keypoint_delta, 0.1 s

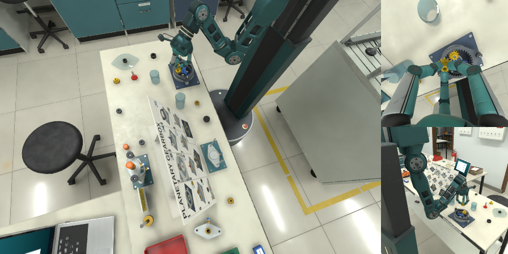R -18 666 588, -13 99 -2, 65 10 75, 10, tips 0 -13 152, 13 7 152, -11 6 152. Base. Camera 787, 6 93 37, 100 -6 0

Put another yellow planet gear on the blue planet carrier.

R523512511532505511519500495t500511495i486492492m514494492 B500500500
